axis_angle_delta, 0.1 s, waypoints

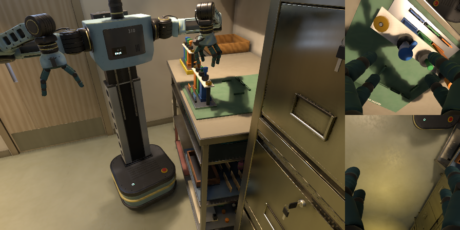R 302 -329 1093, 0 0 -100, 0 100 0, 112, tips 19 -66 131, 19 66 131, -19 66 131, -19 -66 131. L 376 306 1082, 0 8 -100, -96 -29 -3, 68, tips 18 42 131, 19 -42 131, -19 -42 131, -19 42 131. Base. Camera 1177 -307 1402, -76 39 -52, 48 87 -6

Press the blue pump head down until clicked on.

right position: 0.0 0.0 0.0; rotation: -0.34 -0.92 -0.19 0.1
left position: -0.1 -0.9 -1.6; rotation: -0.07 -0.05 1.00 36.8; gripper: 7.0; thumb: 0.0 0.1 0.0; index: 0.0 0.0 0.0; middle: 0.0 0.0 0.0; ring: 0.0 0.0 0.0
base: 0.0 0.0 0.0
